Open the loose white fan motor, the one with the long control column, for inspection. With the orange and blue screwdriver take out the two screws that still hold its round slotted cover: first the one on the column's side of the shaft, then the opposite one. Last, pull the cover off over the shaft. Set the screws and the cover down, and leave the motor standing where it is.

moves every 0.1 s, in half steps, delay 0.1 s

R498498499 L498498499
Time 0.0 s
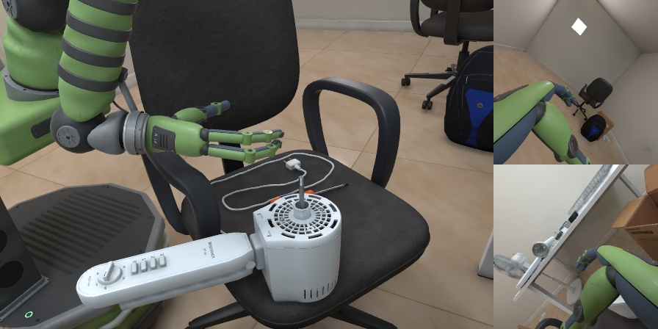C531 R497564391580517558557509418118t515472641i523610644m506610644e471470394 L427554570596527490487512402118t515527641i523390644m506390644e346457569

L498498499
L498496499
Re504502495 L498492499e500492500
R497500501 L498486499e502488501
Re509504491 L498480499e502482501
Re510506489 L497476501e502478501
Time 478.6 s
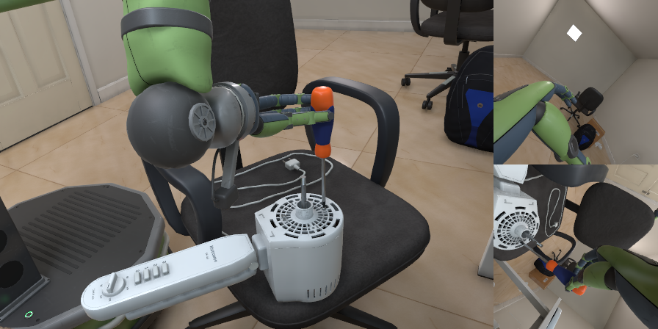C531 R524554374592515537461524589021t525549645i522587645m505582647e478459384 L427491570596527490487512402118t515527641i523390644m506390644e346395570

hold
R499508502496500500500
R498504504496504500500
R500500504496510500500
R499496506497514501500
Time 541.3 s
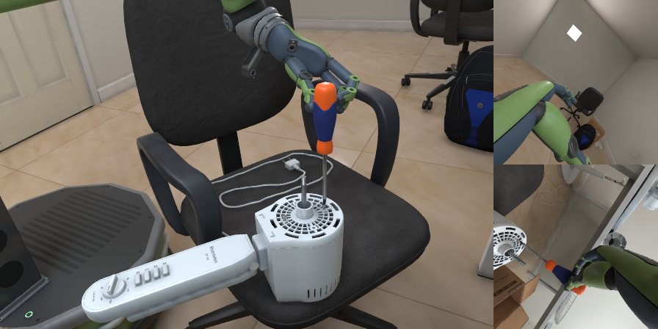C531 R520552383494517402597524498020t527549645i524587645m506582647e489448399 L427491570596527490487512402118t515527641i523390644m506390644e346395570

hold
R497502501
hold
hold
R494502499500494500500
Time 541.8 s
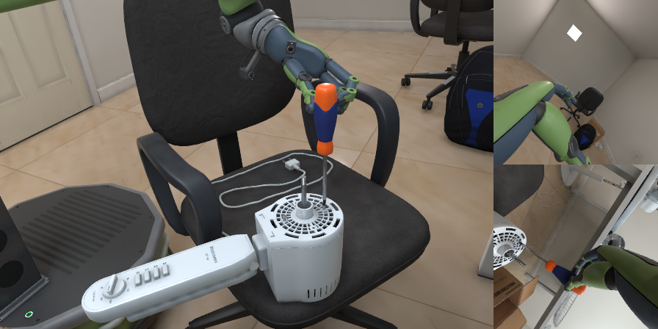C531 R520553383496517402597523500020t527549645i524587645m506582647e489448399 L428491570596527490487512402118t515527641i523390644m506390644e346395570

R492502498500488500500
R490504497500482500500
R487506498500478500500e495498491
R489508499502478501500e493502488
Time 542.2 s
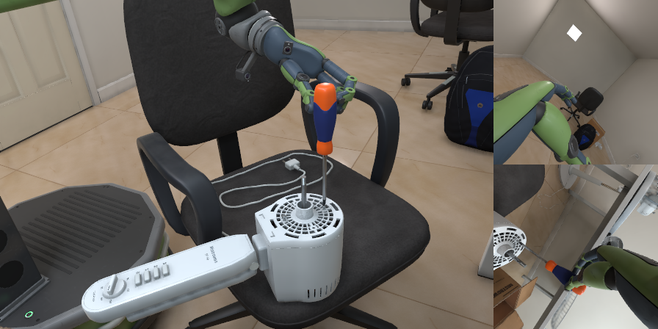C531 R519553383501516401597523505020t527549645i524587645m506582647e489448399 L428491570596527490487512402118t515527641i523390644m506390644e346395570

R487510500502476501500
R487512498502470501500
R485514495502458501500
R480512486501442503500e488492483
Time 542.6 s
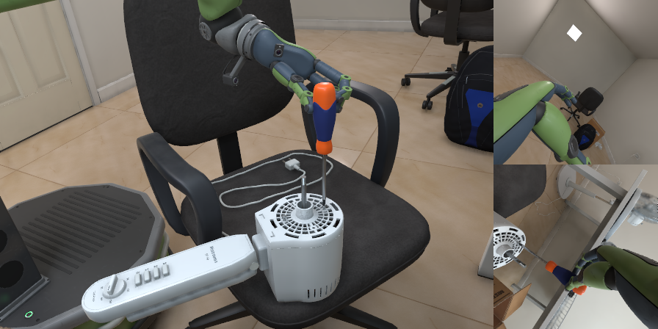C531 R519553383514516402596522517021t526549645i523587645m505582647e488448397 L427491570596527490487512402118t515527641i523390644m506390644e346395570

R477512478501428503500e482488473
R476510471500418504500e474486463
R477510469500412504500
R480510468499410506500
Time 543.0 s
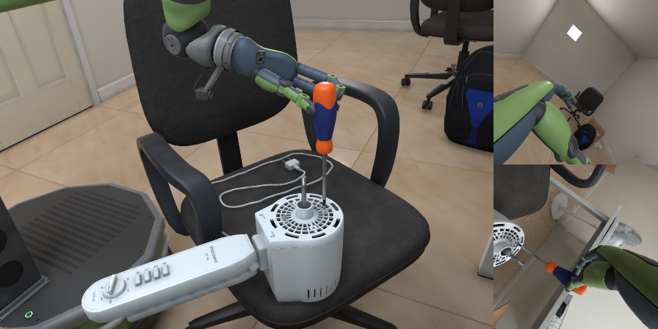C531 R519553381546515412585521548021t525549645i523587645m505583647e485446394 L427492570596527490487512402118t515527641i523390644m506390644e346395570

R484510468499410506500
R488510465499410506500
R493510465499408506500
R497510465497408505500e482520473
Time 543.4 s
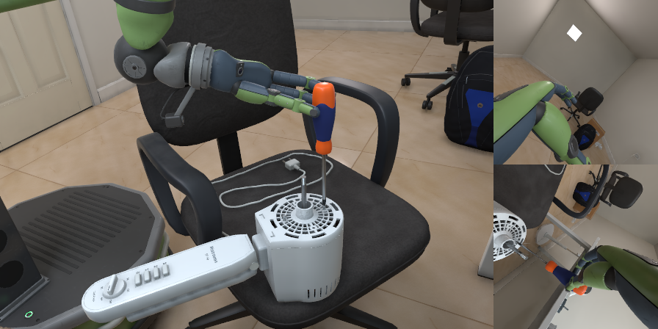C531 R519553378581515443554521582021t525549645i523587645m505583647e482444389 L427491570596527490487512402118t515527641i523390644m506390644e346395570

R501510465497408505500
R505510467497408505500
R509512469496408505500
R511512472496408505500
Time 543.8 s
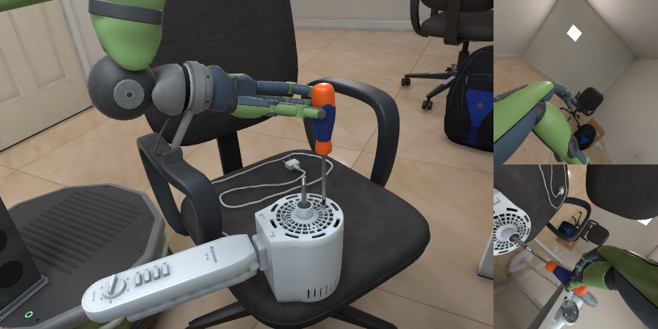C531 R521553375598515487509521597021t525549645i523587645m505583647e479447385 L427491570596527490487512402118t515527641i523390644m506390644e346395570

R514512476496414505500
R509512482496436505500
hold
hold
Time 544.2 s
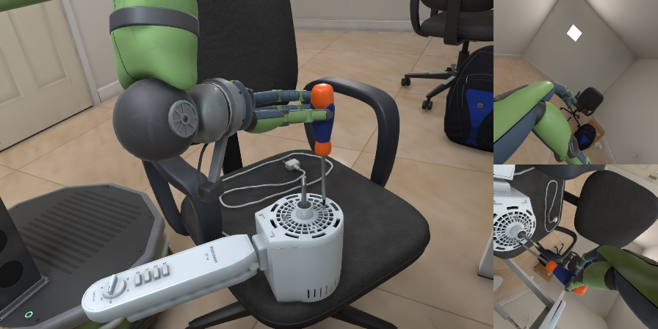C531 R524553373594516531466522591021t525549645i522587645m505582647e478457383 L427491570596527490487512402118t515527641i523390644m506390644e346395570

hold
hold
hold
R499508502496500500500
R500504504496506500500
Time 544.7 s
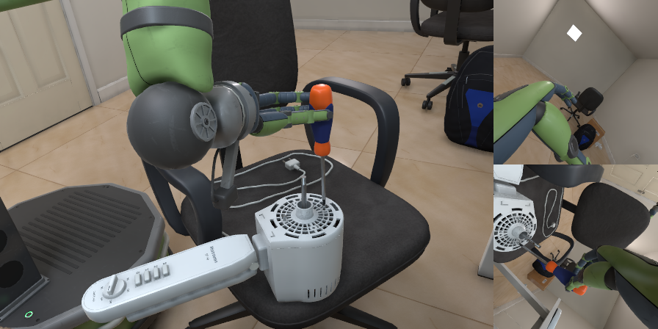C531 R524553373591516537460521589021t525549645i522587645m504582647e478458383 L427491570596527490487512402118t515527641i523390644m506390644e346395570

R501500507496510500500
R501496507496514500500
R499490506
R497484505497510501500
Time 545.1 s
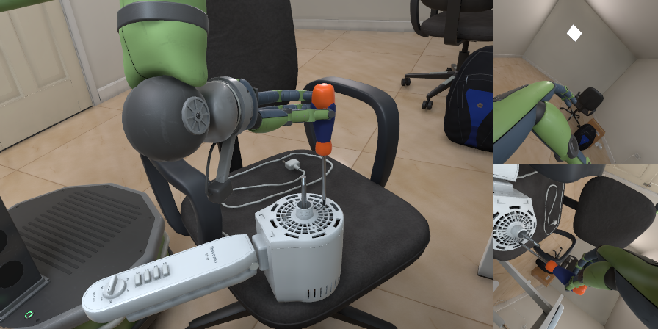C531 R524553374594517531466522591021t526549645i523587645m505582647e478456384 L428491570596527490487512402118t515527641i523390644m506390644e346395570

R494482508497530501500
R487484514500558500500
R481490524500588500500
R479494530500606500500
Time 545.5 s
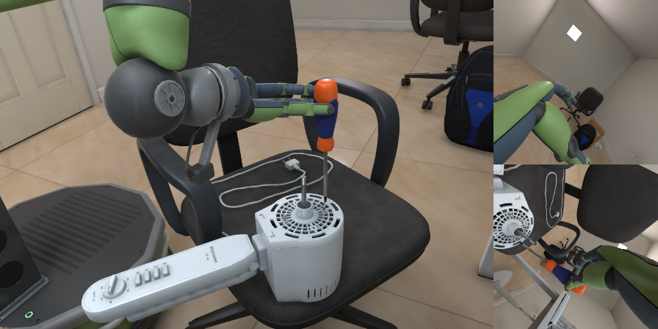C531 R524551374598517513484523596020t527549645i524587645m506582647e479450385 L428491570596527490487512402118t515527641i523390644m506390644e346395570

R481498535500612500500
R482500536499610502500e506468516
R485500535501606503500e509480518
R490500533501602503500e515494523
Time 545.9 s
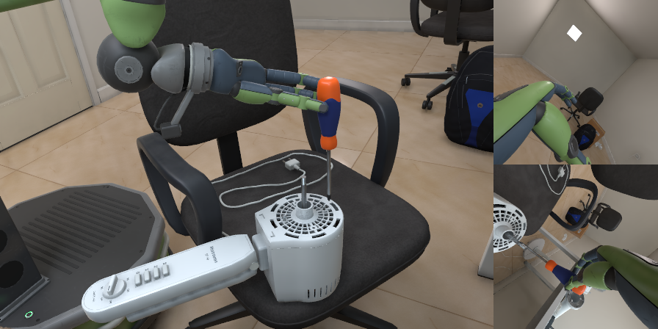C531 R522550376591516461535523591020t527549645i524587645m506582647e480441388 L427491570596527490487512402118t515527641i523390644m506390644e346395570

R498498532502600501500e524504532
R502498532500600500500e529514536
R507498530500600500500e533522543
R510498529500600500500e533524543
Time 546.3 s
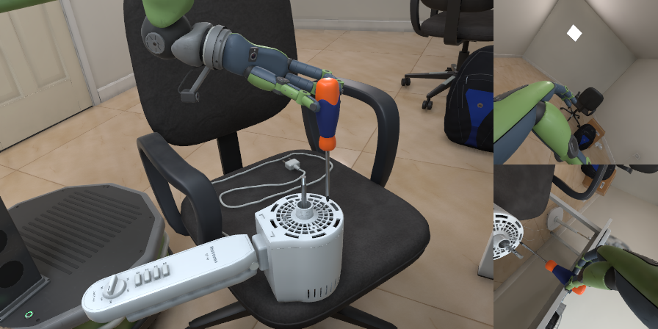C531 R520550379551517416581523554020t527549645i524587645m506582647e483440392 L428491570596527490487512402118t515527641i523390644m506390644e346395570

R516500526500598500500e530532539
R517504524500594500500e527538536
R512506517500568500500e519536525
R505506509503534499500e508526511
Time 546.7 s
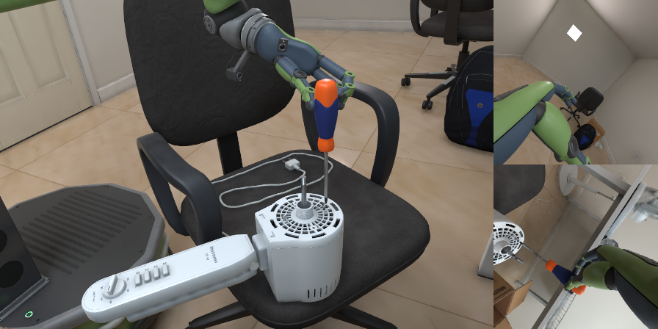C531 R520551382502516401597523506020t527549645i524587645m506582647e488445398 L428491570596527490487512402118t515527641i523390644m506390644e346395570

R497506501501506498500e502512501
R496504498501494498500
R496504498
R497504501
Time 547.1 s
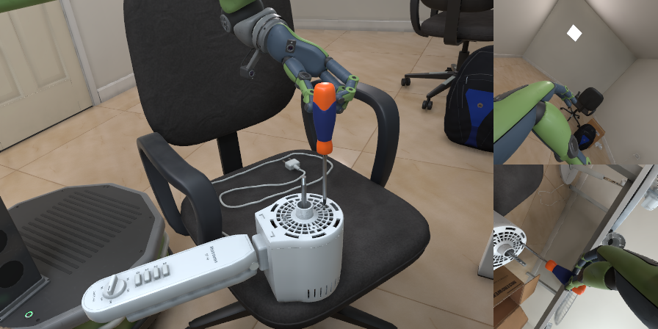C531 R519552383495517402597523499020t527549645i524587645m506582647e489448399 L427491570596527490487512402118t515527641i523390644m506390644e346395570

hold
hold
hold
R496502498502494501500
R495502497502488501500
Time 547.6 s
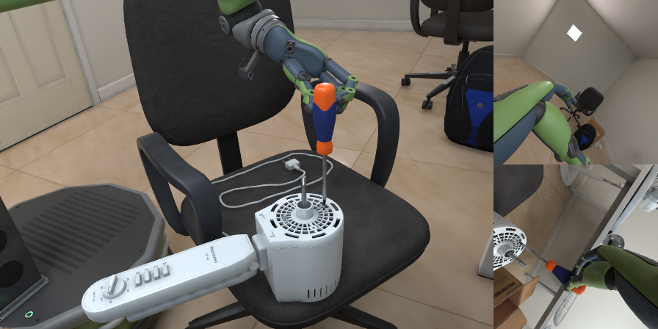C531 R519552383496517402597523500020t527549645i524587645m506582647e489448399 L427491570596527490487512402118t515527641i523390644m506390644e346395570

R493504496502482501500
R490506497500478500500
R489508499500478500500
R489510499501476503500
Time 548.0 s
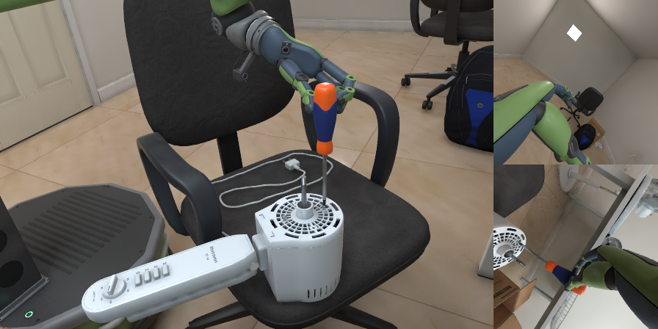C531 R519553383504517402597523508021t527549645i524587645m505582647e489447399 L427491570596527490487512402118t515527641i523390644m506390644e346395570

R487512498501470503500e493502488
R483512494501460503500e490500484
R480512486501442503500e484494474
R477512478501428503500e481488471
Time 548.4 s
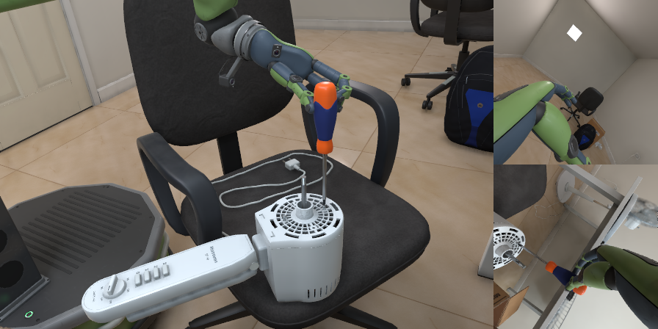C531 R519553383519517403595522522021t525549645i523587645m505582647e488447398 L427492570596527490487512402118t515527641i523390644m506390644e346395570

R478512472500418504500e476490466
R479510470500412504500e474488463
R480510468500410504500
R484510465499408506500
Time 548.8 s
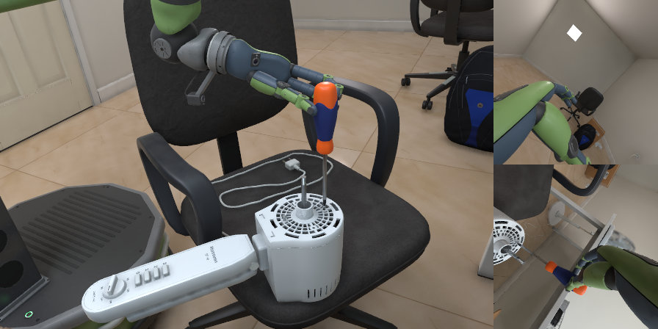C531 R519553380555515418579522557021t525549645i523587645m505583647e485445393 L427492570596527490487512402118t515527641i523390644m506390644e346395570

R488510465499408506500
R493510465499408506500
R497510465497408505500
R501510467497408505500
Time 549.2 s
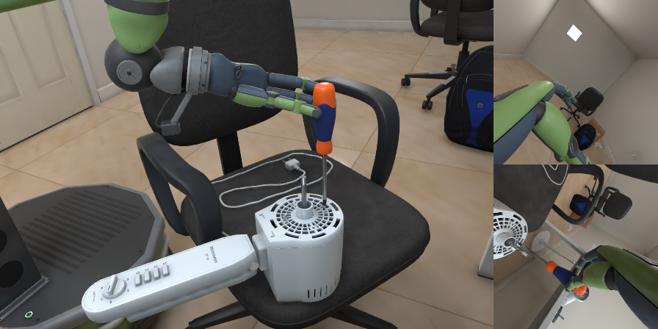C531 R520553377587515453543522588021t525549645i523587645m505583647e481444388 L427491570596527490487512402118t515527641i523390644m506390644e346395570

R505510467497408505500
R509512469496408505500
R512512470496410505500
R514512476496414505500
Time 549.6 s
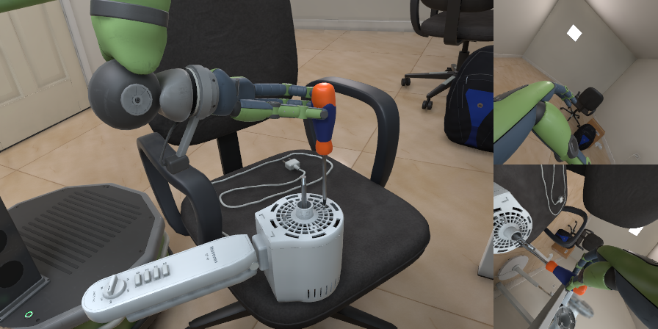C531 R522553374599515499497522598021t525549645i523587645m505582647e480449385 L427491570596527490487512402118t515527641i523390644m506390644e346395570

R509512482496436505500
hold
R499512497
hold
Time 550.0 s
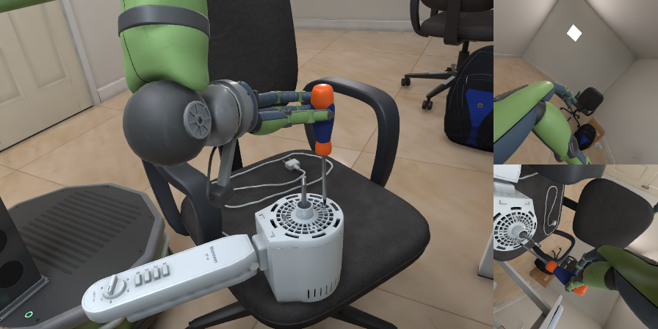C531 R524553373592516536462522590021t525549645i522587645m504582647e478458384 L427491570596527490487512402118t515527641i523390644m506390644e346395570

hold
hold
R498508504495502502500
R500504504495506502500
R499500506496510500500
